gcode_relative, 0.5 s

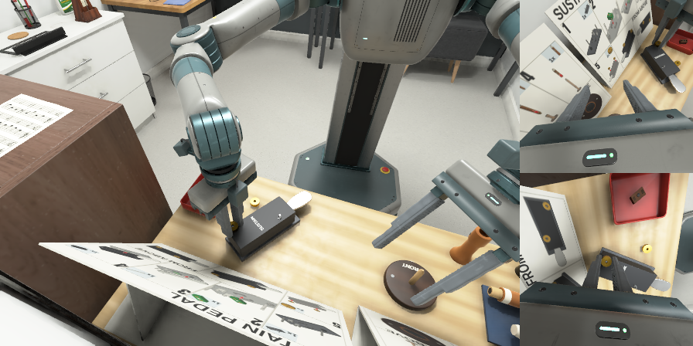R 733 -303 66, 0 0 -100, -90 43 0, 24. L 812 1 183, 36 -54 -76, -83 -56 1, 80. Base. Camera 1035 -145 590, -65 -19 -73, -25 97 -3

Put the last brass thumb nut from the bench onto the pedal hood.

T1 G91 G1 X-0.4 Y0.4 Z8.2 A0.0 B0.1 C0.8 S34.6
